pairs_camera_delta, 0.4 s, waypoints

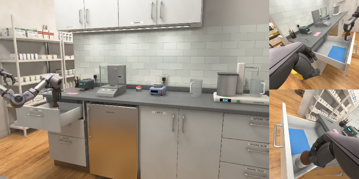R -713 104 1767, 0 98 18, -43 -16 89, 19, tips 15 30 124, 22 65 125, 5 63 126, -12 57 122, -31 59 110. L -1251 -61 1974, 25 96 -9, -83 17 -54, 28, tips 15 -25 124, 22 -68 125, 5 -68 125, -13 -69 122, -33 -69 109. Base. Camera 1328, -1 -98 -18

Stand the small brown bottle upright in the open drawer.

R: position x=+0 y=+69 z=+13 rotation rx=+0.1 ry=+0.0 rz=-0.2 grip=-15 thumb thumb_x=+6 thumb_y=+38 thumb_z=-18 index index_x=-2 index_y=-25 index_z=-11 middle middle_x=+0 middle_y=-16 middle_z=-8 ring ring_x=+0 ring_y=+0 ring_z=+0 little little_x=+0 little_y=+0 little_z=+0 | L: position x=+0 y=+0 z=+0 grip=-1 thumb thumb_x=+0 thumb_y=+0 thumb_z=+0 index index_x=+0 index_y=+0 index_z=+0 middle middle_x=+0 middle_y=+0 middle_z=+0 ring ring_x=+0 ring_y=+0 ring_z=+0 little little_x=+0 little_y=+0 little_z=+0
